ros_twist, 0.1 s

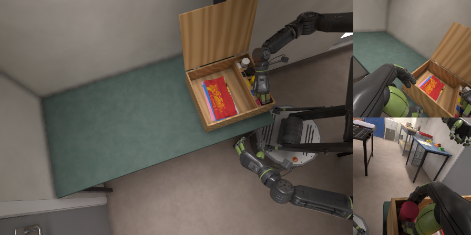R 399 111 130, -38 11 -92, -13 98 16, 34, tips 15 21 124, 25 71 126, 7 70 125, -10 43 56, -22 42 51. L 451 420 288, 4 -81 -58, -100 -5 1, 46, tips 15 -17 125, 24 -77 125, 6 -77 125, -10 -40 66, -21 -39 59. Base. Camera 648 696 1194, 13 -30 -95, -95 -32 -3

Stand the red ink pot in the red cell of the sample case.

right_twist: {linear: {x: 0.003, y: 0.007, z: -0.019}, angular: {x: 0.00, y: 0.00, z: 0.00}}
right_gripper: {position: 0.019}
right_thumb: {thumb_x: 0.000, thumb_y: 0.000, thumb_z: 0.000}
right_index: {index_x: 0.000, index_y: 0.000, index_z: 0.000}
right_middle: {middle_x: 0.000, middle_y: 0.000, middle_z: 0.000}
right_ring: {ring_x: 0.000, ring_y: 0.000, ring_z: 0.000}
right_little: {little_x: 0.000, little_y: 0.000, little_z: 0.000}
left_twist: {linear: {x: 0.000, y: 0.000, z: 0.000}, angular: {x: 0.00, y: 0.00, z: 0.00}}
left_gripper: {position: 0.045}
left_thumb: {thumb_x: 0.000, thumb_y: 0.000, thumb_z: 0.000}
left_index: {index_x: 0.000, index_y: 0.000, index_z: 0.000}
left_middle: {middle_x: 0.000, middle_y: 0.000, middle_z: 0.000}
left_ring: {ring_x: 0.000, ring_y: 0.000, ring_z: 0.000}
left_little: {little_x: 0.000, little_y: 0.000, little_z: 0.000}
cmd_vel: {linear: {x: 0.000, y: 0.000}, angular: {z: 0.00}}
